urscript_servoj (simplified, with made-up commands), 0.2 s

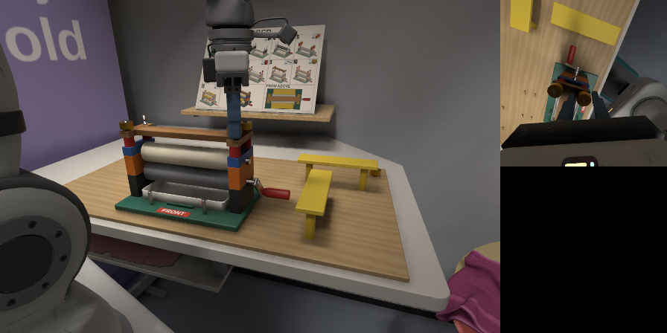R joints -6 -4 126 0 59 -125, 398 36 184, -1 0 -100, -75 -66 1, 31. Torso joints 380. Camera 41 -282 299, 73 58 -36, 62 -79 -2
servoj([-0.1088, -0.0697, 2.2025, -0.0037, 1.0241, -2.1847])
rq_move(183)
set_torso([0.380])

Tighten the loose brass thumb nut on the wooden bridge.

servoj([-0.1053, -0.0693, 2.2026, 0.0019, 1.0247, -2.7145])
